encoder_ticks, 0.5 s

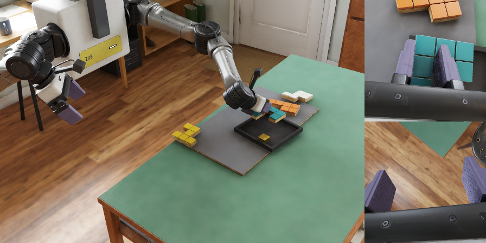R joints 80 72 -50 100 -73 93 -13, 488 -409 1122, 29 43 -86, 72 -69 -10, 94. L joints 83 9 -101 49 -133 106 120, 694 215 879, 12 79 -60, 99 -15 0, 28. Torso joints 325. Base. Camera 1321 -914 1692, -55 61 -57, 76 65 -5
2964,2872,1482,3188,1219,3108,1902,94,2997,2145,903,2602,540,3257,3416,28,325,0,0,2048

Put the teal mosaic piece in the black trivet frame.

2964,2872,1482,3188,1219,3108,1902,94,2976,2128,896,2563,532,3237,3420,1,325,0,0,2048
